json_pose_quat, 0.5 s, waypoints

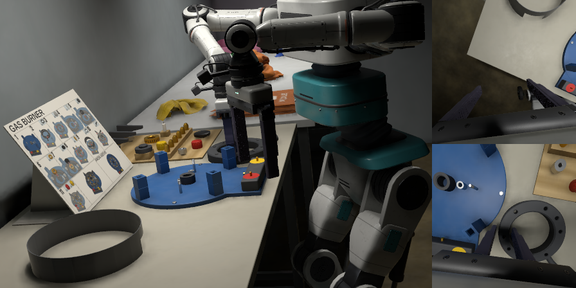R 322 -144 38, 1 2 -100, -47 -88 -2, 43. L 449 410 177, 0 0 -100, 5 -100 0, 128. Base. Camera 867 1586 587, -26 -92 -28, -94 31 -14
{"right": {"position": [0.322, -0.144, 0.038], "rotation": [0.011, -0.970, 0.242, -0.002], "gripper": 0.043}, "left": {"position": [0.449, 0.410, 0.177], "rotation": [0.001, 1.000, 0.027, 0.000], "gripper": 0.128}, "base": [0.000, 0.000, 0.000]}

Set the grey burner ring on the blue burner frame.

{"right": {"position": [0.323, -0.144, 0.016], "rotation": [0.007, -0.970, 0.243, 0.001]}}
